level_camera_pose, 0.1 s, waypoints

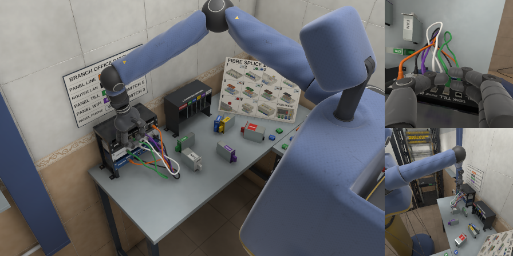R -234 1007 1019, 17 99 2, -67 13 -73, 0, tips 0 -12 158, 15 7 160, -15 13 161. Base. Camera 1205, 0 67 74, 100 -1 0
R442752505517599502433513427000t500500500i500500500m500500500 B500500500

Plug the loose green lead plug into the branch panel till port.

R441752505517598503433514427000t500514491i500489494m500487493
